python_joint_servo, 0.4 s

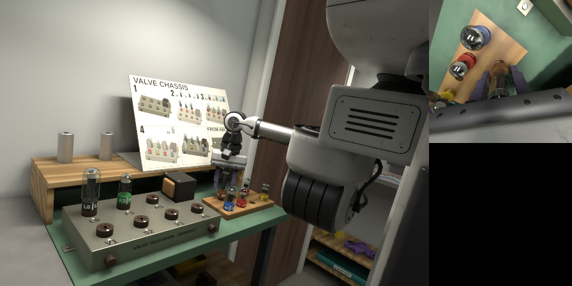R joints 95 93 -85 115 -85 93 -108, 595 -268 63, 1 0 -100, 78 62 1, 42. Torso joints 617. Base. Camera 142 474 385, 56 -80 -20, -79 -59 16
arm.servo_j([1.655, 1.628, -1.475, 2.010, -1.483, 1.624, -1.881])
arm.gripper.move(0.042)
torso.move(0.617)
base.move(0.000, 0.000, 0.000)

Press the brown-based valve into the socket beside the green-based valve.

arm.servo_j([1.634, 1.753, -1.324, 1.961, -1.312, 1.716, -1.859])
arm.gripper.move(0.032)
